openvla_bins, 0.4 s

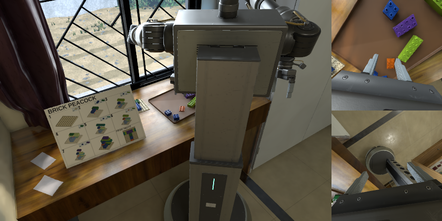R 573 -90 1197, -1 95 32, 22 31 -93, 110. L 90 -105 1468, 5 78 63, 93 20 -32, 47. Base. Camera 924, -5 -78 -63

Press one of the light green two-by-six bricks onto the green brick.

128 128 128 128 128 128 255 180 136 131 131 165 157 110 128 128 128
